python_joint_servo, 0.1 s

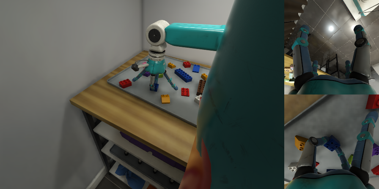R joints -2 47 -5 93 47 -87 82, 330 -503 24, 1 1 -100, 23 -97 -1, 29, tips 0 -19 124, 92 0 112, 0 23 124, -92 0 112. L joints -55 49 40 137 -113 94 -88, 99 519 185, 0 0 -100, 0 -100 0, 126, tips 0 73 123, 73 0 123, 0 -73 123, -73 0 123. Torso joints 589. Base. Head -58 40. Camera 120 -72 373, 41 -65 -64, -85 -53 0
right.servo_j([-0.029, 0.822, -0.082, 1.630, 0.824, -1.514, 1.429])
right.gripper.move(0.029)
right.move_thumb(0.000, -0.019, 0.124)
right.move_index(0.092, 0.000, 0.112)
right.move_middle(0.000, 0.023, 0.124)
right.move_ring(-0.092, 0.000, 0.112)
left.servo_j([-0.956, 0.864, 0.706, 2.397, -1.969, 1.632, -1.529])
left.gripper.move(0.126)
left.move_thumb(0.000, 0.073, 0.123)
left.move_index(0.073, 0.000, 0.123)
left.move_middle(0.000, -0.073, 0.123)
left.move_ring(-0.073, 0.000, 0.123)
torso.move(0.589)
base.move(0.000, 0.000, 0.000)
head.move(-1.011, 0.697)

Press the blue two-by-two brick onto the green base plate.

right.gripper.move(0.011)
right.move_thumb(0.000, -0.002, 0.114)
right.move_index(0.093, 0.000, 0.111)
right.move_middle(0.000, -0.002, 0.111)
right.move_ring(-0.093, 0.000, 0.111)
